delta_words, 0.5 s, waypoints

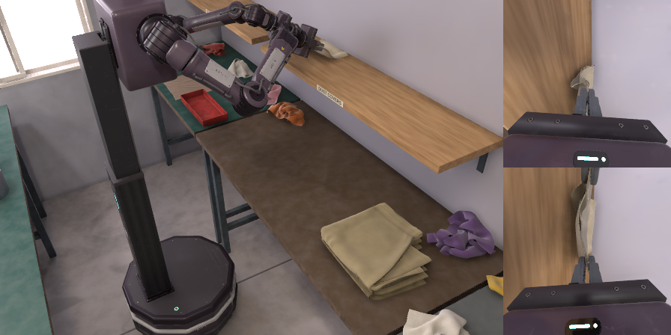R 212 738 1755, 65 51 56, 38 -86 33, 6. L 146 738 1884, 84 51 19, 49 -86 11, 3. Base. Camera 1176, -4 59 80, 100 7 0

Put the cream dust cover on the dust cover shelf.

R left 27 down 25 near 14 tipleft 1 open 1 L left 27 down 24 near 14 tipaway 0 close 3 B500500500
